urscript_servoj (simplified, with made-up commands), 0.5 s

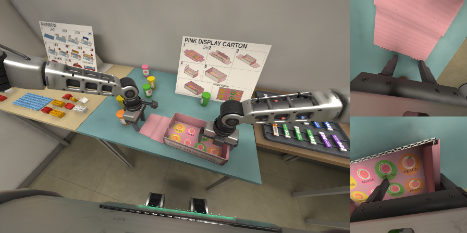R joints 85 38 -115 116 73 -67 100, 344 -134 15, -1 -1 -100, -29 -96 1, 109. L joints 92 42 -123 100 87 -61 -39, 416 211 14, -4 2 -100, -99 13 4, 55. Torso joints 419. Base. Head 6 52. Camera 113 8 485, 61 6 -79, 10 -99 0
right: servoj([1.4816, 0.6607, -2.0104, 2.0275, 1.2778, -1.1761, 1.7399])
right: rq_move(2)
left: servoj([1.6087, 0.7302, -2.1389, 1.7526, 1.5263, -1.0725, -0.6804])
left: rq_move(127)
set_torso([0.419])
set_base([0.000, 0.000, 0.0000])
set_head([0.1033, 0.9087])

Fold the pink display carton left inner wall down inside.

right: servoj([1.4773, 0.6344, -2.0175, 2.0025, 1.2942, -1.1984, 1.7406])
right: rq_move(0)
left: servoj([1.6064, 0.6137, -2.1245, 1.5875, 1.7409, -1.2180, -0.9803])
set_torso([0.414])
set_base([0.000, 0.000, -0.0003])
